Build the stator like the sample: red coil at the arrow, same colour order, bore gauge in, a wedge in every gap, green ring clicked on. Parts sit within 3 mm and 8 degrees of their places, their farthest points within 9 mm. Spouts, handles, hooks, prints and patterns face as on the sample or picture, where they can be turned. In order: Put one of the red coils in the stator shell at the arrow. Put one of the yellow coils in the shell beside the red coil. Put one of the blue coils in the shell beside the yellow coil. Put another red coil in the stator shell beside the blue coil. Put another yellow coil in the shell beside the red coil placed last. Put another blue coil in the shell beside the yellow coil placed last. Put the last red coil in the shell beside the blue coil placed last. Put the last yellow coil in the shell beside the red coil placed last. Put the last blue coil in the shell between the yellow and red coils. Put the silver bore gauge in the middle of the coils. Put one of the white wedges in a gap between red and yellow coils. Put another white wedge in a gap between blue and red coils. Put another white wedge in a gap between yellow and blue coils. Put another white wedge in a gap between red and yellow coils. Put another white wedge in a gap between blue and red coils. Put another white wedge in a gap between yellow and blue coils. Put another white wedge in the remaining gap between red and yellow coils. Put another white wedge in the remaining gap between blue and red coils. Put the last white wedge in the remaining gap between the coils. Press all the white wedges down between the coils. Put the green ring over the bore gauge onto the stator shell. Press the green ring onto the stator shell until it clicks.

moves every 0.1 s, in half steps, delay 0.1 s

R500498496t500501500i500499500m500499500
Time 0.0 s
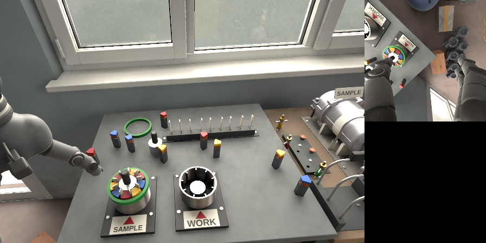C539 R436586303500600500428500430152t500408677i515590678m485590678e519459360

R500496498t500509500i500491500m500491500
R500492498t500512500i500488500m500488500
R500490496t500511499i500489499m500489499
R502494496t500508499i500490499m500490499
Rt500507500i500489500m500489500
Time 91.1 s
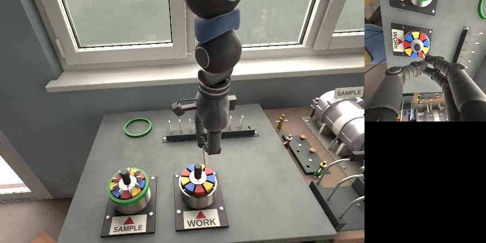C539 R513602348498599515486485598000t500494675i515507678m485503675e589461390

R498508498
hold
R500496498502500500500
hold
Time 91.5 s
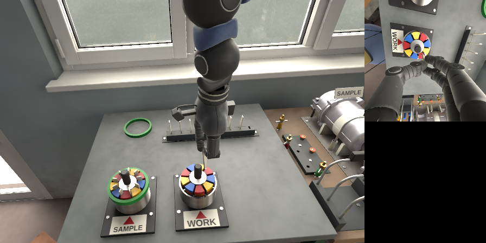C539 R513603349498599515486485598000t500494675i515507678m485503675e589462391

hold
R498502496502506504500
R496506496506512506500
R498506496504512504500e496506500
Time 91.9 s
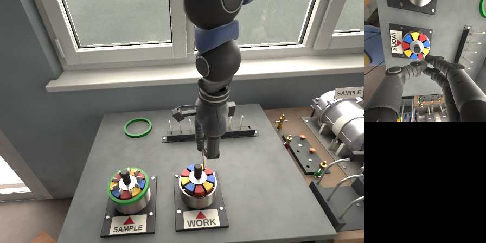C539 R513604349496598517491482598000t500494675i515507678m485503675e588463391

R498506496502506502500
R500508498500502502500
R502512500498500504500
R506514504492500506500
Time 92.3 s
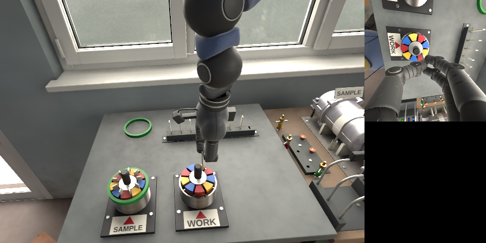C539 R513606349495598517494482598000t500494675i515507678m485503675e589465391

R508514508488500508500
R506508506490500508500t500517491i500479489
hold
hold
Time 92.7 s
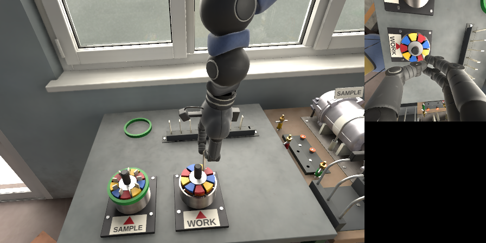C539 R514608350490599511495488599000t500494675i515507677m485503675e600468392

hold
R498516498500494500500
R502532500500490500500
R504540500500490500500
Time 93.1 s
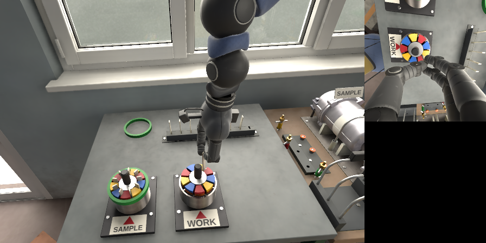C539 R514612350490599511491488599000t500494675i515507677m485503675e600471392

R500538498498492500500
R498538496498494500500
R498534496500494500500e498526502
R500528496e498522502
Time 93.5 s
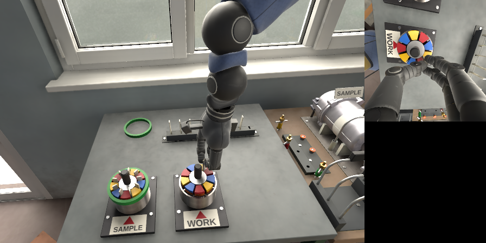C539 R514620350489599509486489598000t500494675i515507677m485503675e600476393

R500522498e502520502
R500516496e502514500
R500508496
R500504496
